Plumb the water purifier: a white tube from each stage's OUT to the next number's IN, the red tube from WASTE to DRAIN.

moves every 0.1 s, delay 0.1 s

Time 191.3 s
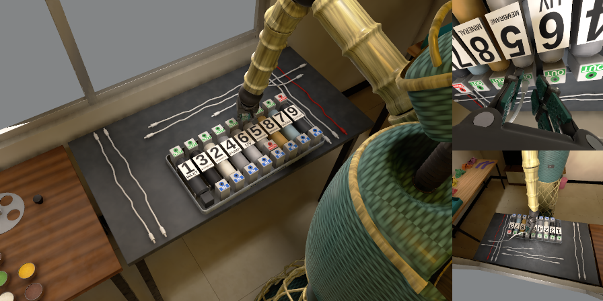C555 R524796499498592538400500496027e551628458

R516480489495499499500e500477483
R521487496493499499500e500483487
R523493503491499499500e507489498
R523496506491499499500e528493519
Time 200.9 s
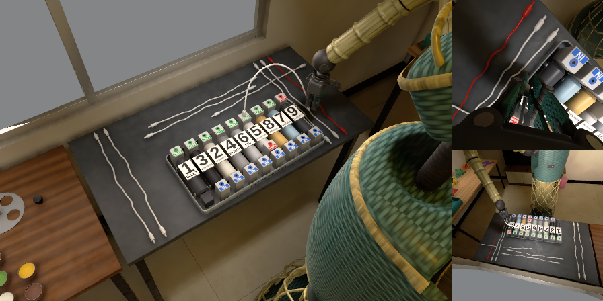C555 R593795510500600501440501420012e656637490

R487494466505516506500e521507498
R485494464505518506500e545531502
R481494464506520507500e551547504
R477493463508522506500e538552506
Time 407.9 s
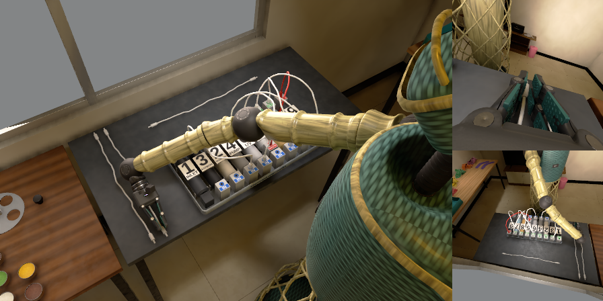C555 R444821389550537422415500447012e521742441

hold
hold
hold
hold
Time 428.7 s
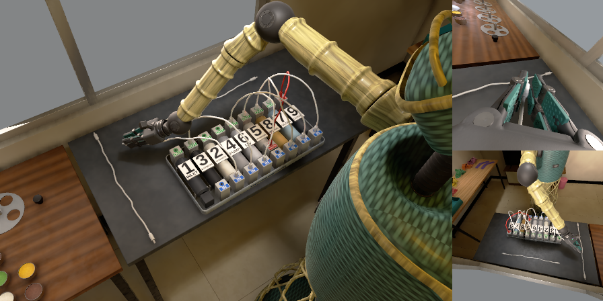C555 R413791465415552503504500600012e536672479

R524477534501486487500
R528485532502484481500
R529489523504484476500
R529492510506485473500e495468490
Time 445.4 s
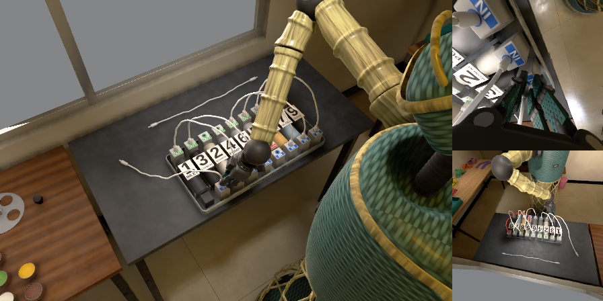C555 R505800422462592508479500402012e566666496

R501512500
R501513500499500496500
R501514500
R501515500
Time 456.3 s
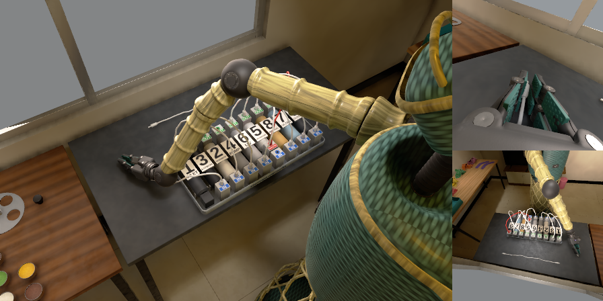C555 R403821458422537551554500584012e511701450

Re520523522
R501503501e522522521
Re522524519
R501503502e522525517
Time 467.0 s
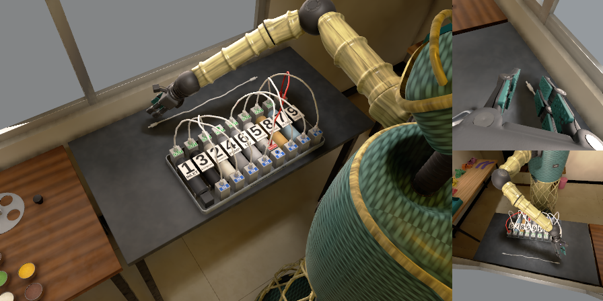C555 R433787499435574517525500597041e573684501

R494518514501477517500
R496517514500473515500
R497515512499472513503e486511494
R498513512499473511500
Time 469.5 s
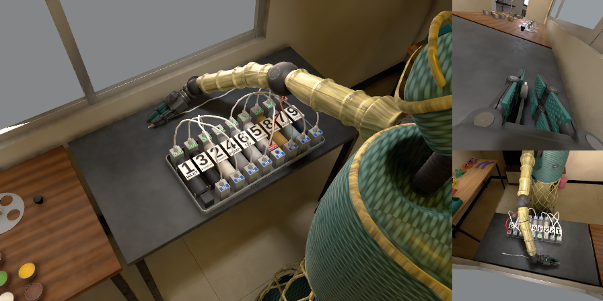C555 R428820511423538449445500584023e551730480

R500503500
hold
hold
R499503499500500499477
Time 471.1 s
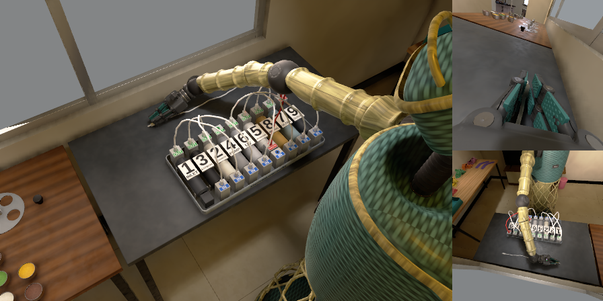C555 R428818511423538449445500583012e552727482

R526464492502482498500
R534462489504475496500
R541462487507470494500
R543462485511468492500
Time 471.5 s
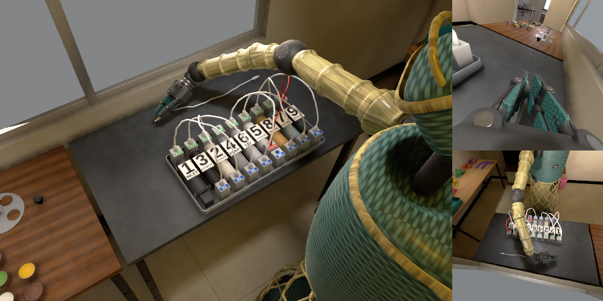C555 R438803508438542434426499568012e556711490

R543463483514469492500e498442507
R541465483518470492500
R540468484521472493500e501430501
R538470485524474495500e508427499
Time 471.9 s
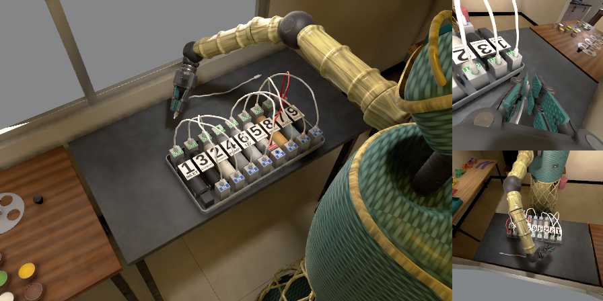C555 R457788501476562425405498530012e557686493

R536473486525476497500e507427494
R534475486526477499500e507424487
R533477486528479501500e506425482
R532481487529480503500e506426476
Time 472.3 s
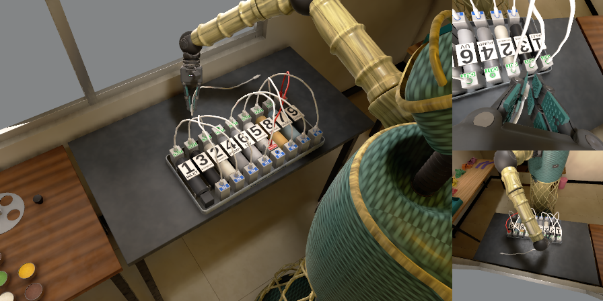C555 R472777494501586448400498494012e561654491

R531487487529481505500
R528496489527483507500
R524503491524485508500
R521507492521487508500
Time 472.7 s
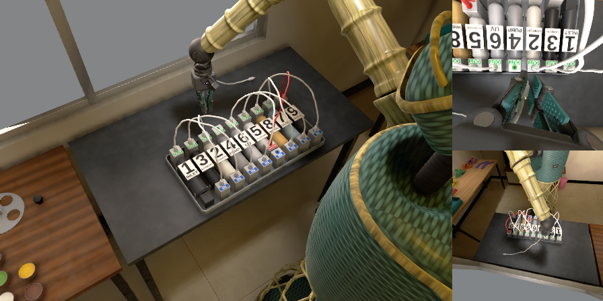C555 R486772489503599489406499467012e561625479

R515507494515491506500
R510507496510494505500
R508509497508495504500
R508509498508496504500
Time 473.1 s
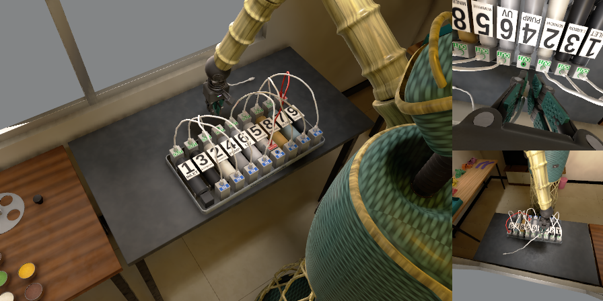C555 R493775486493599512412499453012e549612461

R508509497508496504500
R508510495508495504500
R507514496508496504500
R507519497507496504500e445528438
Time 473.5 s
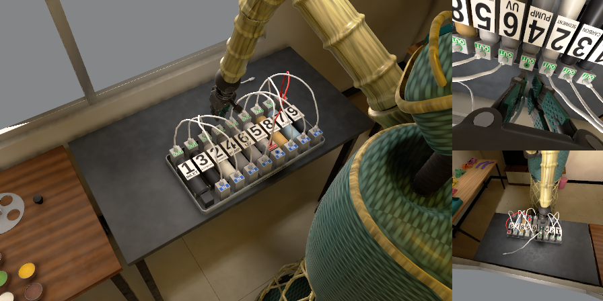C555 R496779485485596522415499447012e531611440

R507522498507496504500e453534449
R504523499505498503500e467533468
R502524499503499502500e480528489
R501519500e490519501
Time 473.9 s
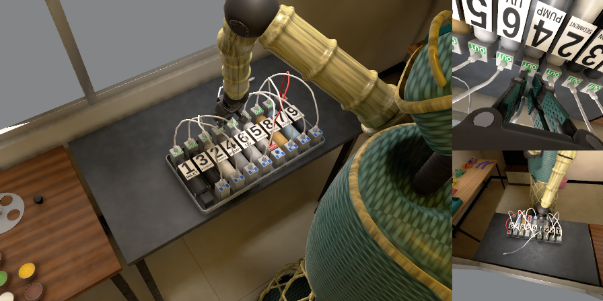C555 R499788485479593530418500443012e511624420

R501511501e496510504
R501505499e500503503
Re500501501
R500499499
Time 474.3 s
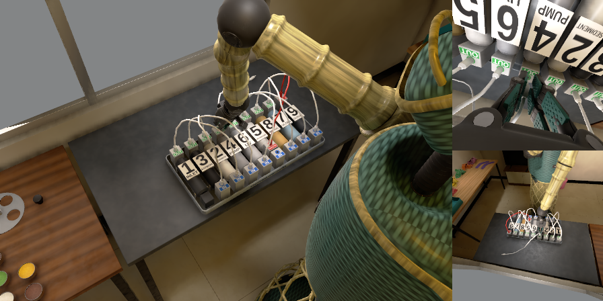C555 R499794485478592531418500443012e509629421

hold
hold
hold
hold
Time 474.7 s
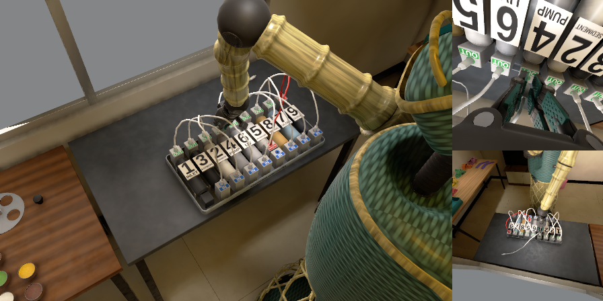C555 R499794485478592531418500443012e509629421

hold
hold
hold
R500500500
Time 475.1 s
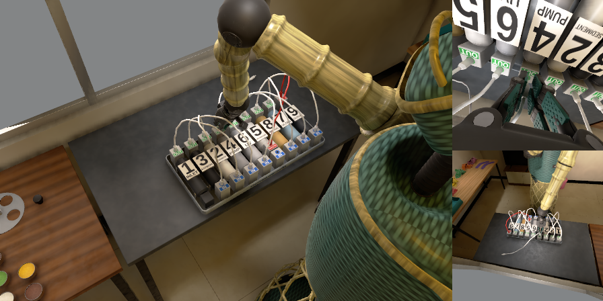C555 R499794485478592531418500443012e509629421

R500502501
R501505501
R501506502
R500505501e500504505
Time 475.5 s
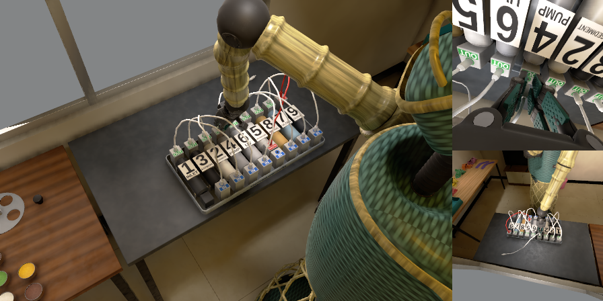C555 R499795485478592531418500443012e509630422

R500505500e501503507
R500505500e500504505
R500505500e499505503
R500506500
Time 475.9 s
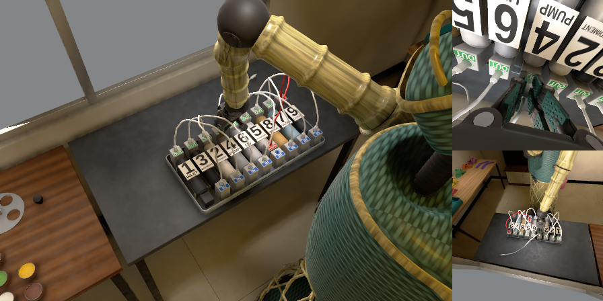C555 R499798485478592531418500443012e509632424

R500506499500500499500
R501507499499500499500
R501508500
R501509500498500498500
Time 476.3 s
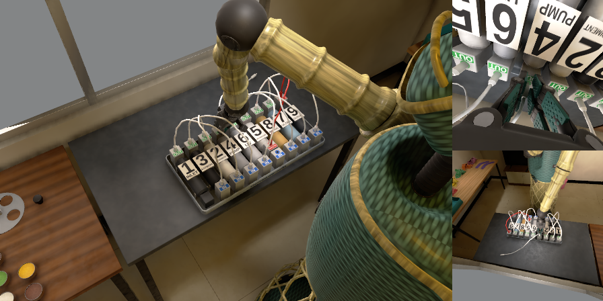C555 R499799485478592532418500443012e508634424

R501509499
R501510499498500498500
R501511499
R501512499497500498500
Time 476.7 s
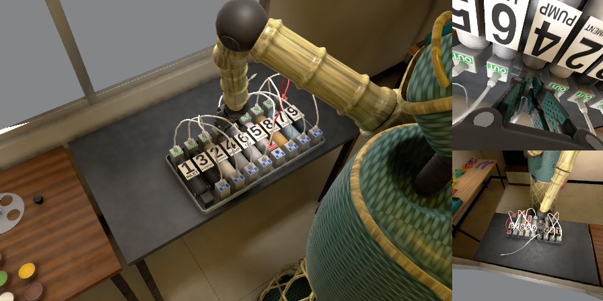C555 R499799485478592532418500443012e508634424

R502513499
R502514499
R501516499497500497500
R501517499
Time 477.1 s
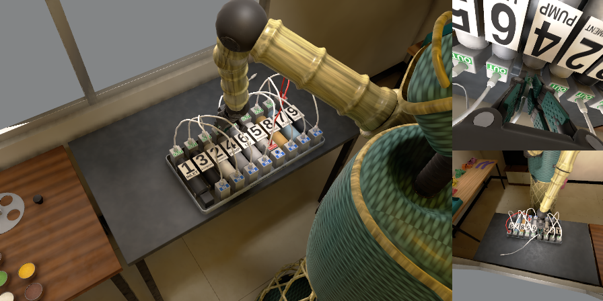C555 R499800485477592532418500443012e507635425

R502517499
R499501501500500500500
hold
R499501502
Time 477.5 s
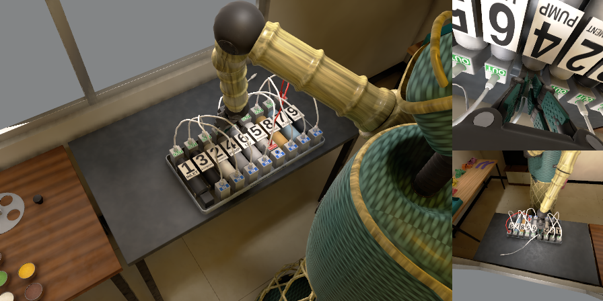C555 R499801485478592532418500443012e506636423

hold
hold
hold
R500500501
R500498501
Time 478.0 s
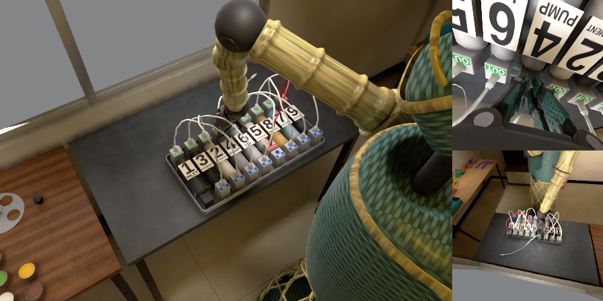C555 R499801485478592531418500443012e507635425

hold
hold
R500500500
hold
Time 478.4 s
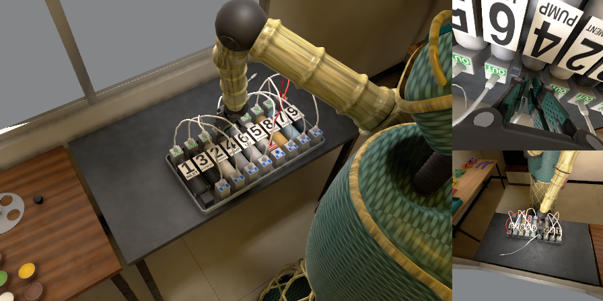C555 R499801485478592531418500443012e508635425

hold
hold
R500500500500500500515
hold
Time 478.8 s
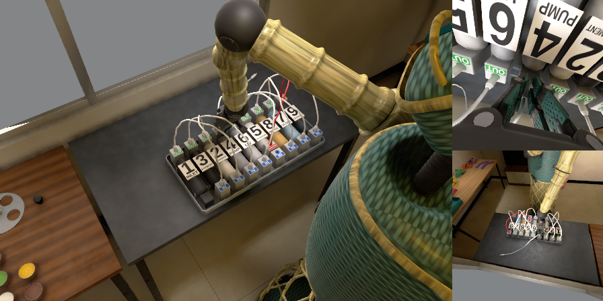C555 R499801485478592531418500443012e507635425

hold
hold
R500498499
R501495499
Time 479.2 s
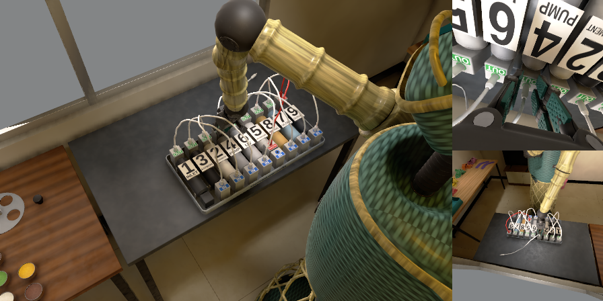C555 R499801485478592531418500443027e507635425

R503490497
R506484493
R509476490499499499503
R512468491497498497500
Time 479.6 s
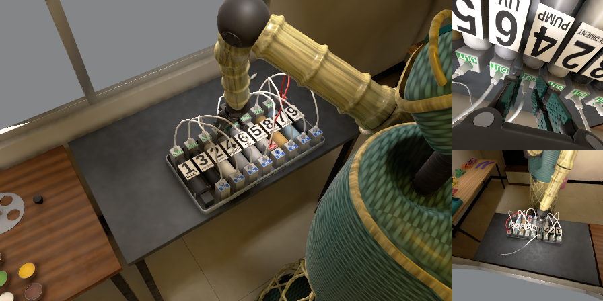C555 R501795483478592531418500442027e509631423

R512466495495497496500
R510471502493496495500e546460540
R507476507493495495500e554466552
R506477509493495494500
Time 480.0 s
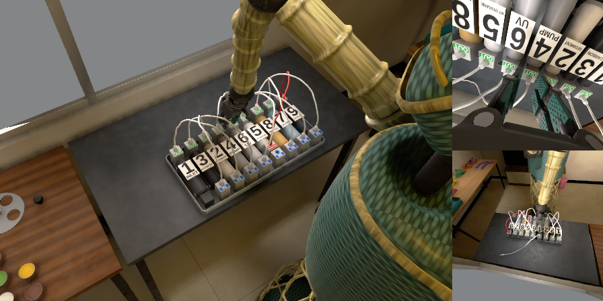C555 R506782482483596523421500438030e523614431

R505478509493495494500
R503484506495496496500
R501493502
hold
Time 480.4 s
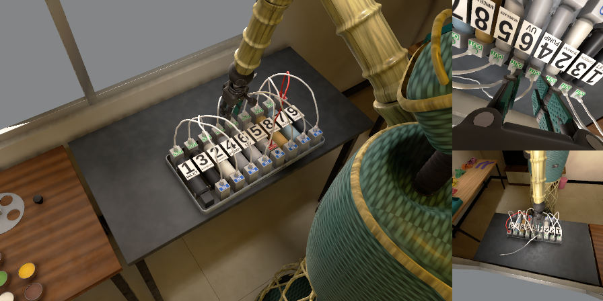C555 R508775485488598514425500433030e546605452

hold
R500500499
hold
hold
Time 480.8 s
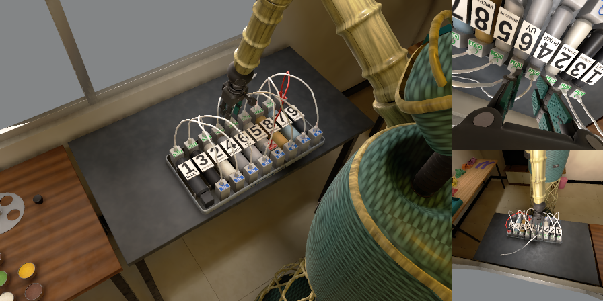C555 R507775484488598514425500433030e547605453

R501500500
hold
hold
hold
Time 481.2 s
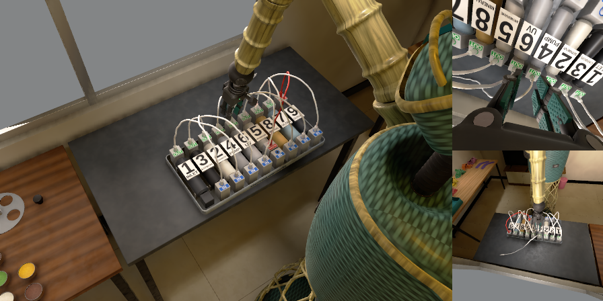C555 R508775485488598514425500433030e547605453

R499500499
R497500498 B500500498
R496500497 B500500495
R496500497500499500500 B500500491
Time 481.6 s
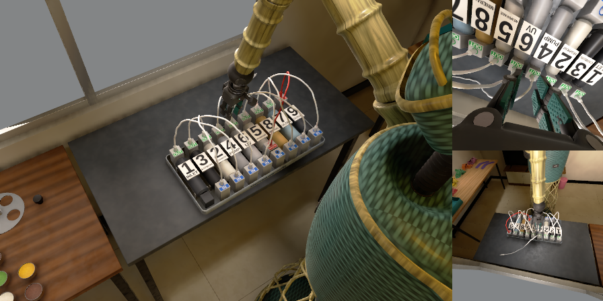C555 R507775485488598514425500434030e547605453

R495500497 B500500488
R493500495500499500500 B500500486
R489500493500498500500 B500500484
R486499491500497500500 B500500482
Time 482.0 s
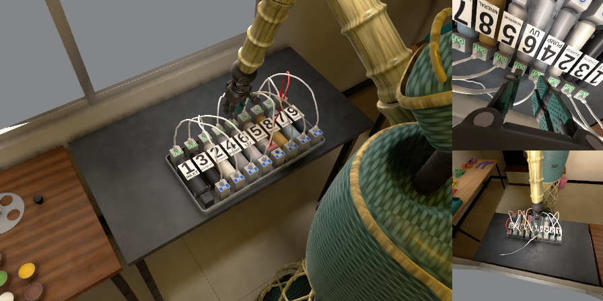C555 R511775486488598514424500435030e550605454

R484499489500497500500 B500500480
R482500488500497500500e494502496 B500500478
R480500488500496500500 B500500477
R478500488500496501500 B500500477
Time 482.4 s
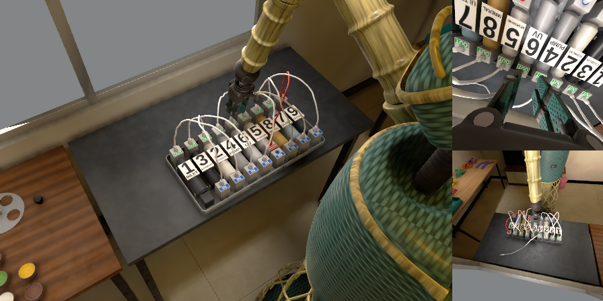C555 R513775487489598514423500437030e555606454

R476499487500496501500 B500500478
R475499485500495500500 B500500478
R476500485500495500500 B500500479
R477500487500496500500 B500500480
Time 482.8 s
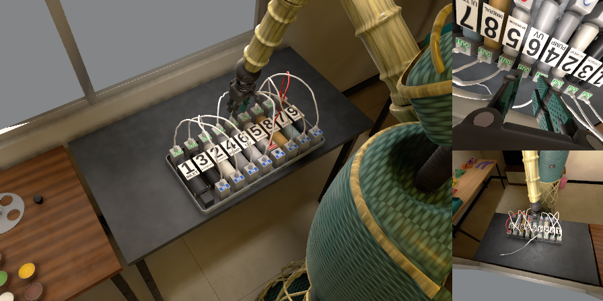C555 R514775488488598515423500436030e560607455

R478500488500497500500 B500500482
R479500488500497500500 B500500484
R480500488500496500500 B500500486
R482500490500496500500 B500500489
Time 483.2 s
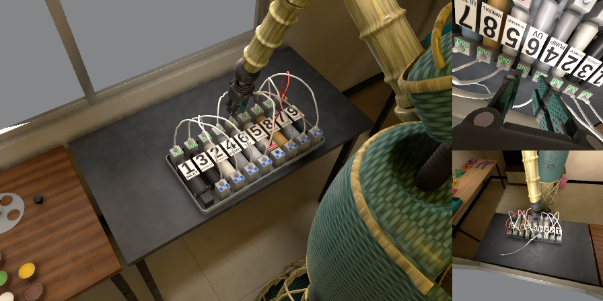C555 R513775487489598515423500436030e562609454

R485500491500497501500 B500500492
R488499493500498501500 B500500495
R491499494
R492500495500499500500
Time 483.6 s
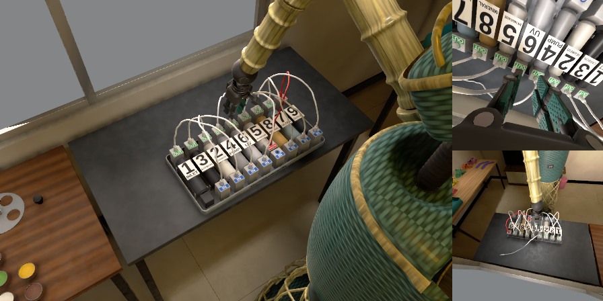C555 R510775486488598514424500435030e562610453

R494500496
R496500498500499500500
hold
hold
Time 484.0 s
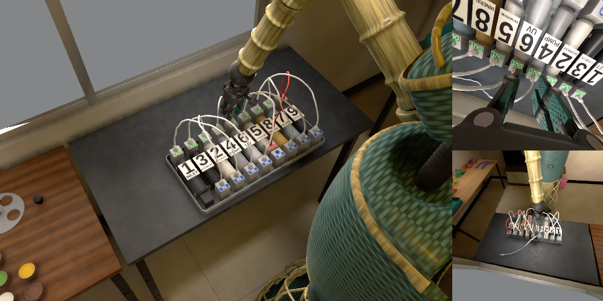C555 R508775485488598514425500434030e561610452

hold
R501489508496496496500e524501521
R503479515492492491500e542504537
R506475520490491489500e541505534
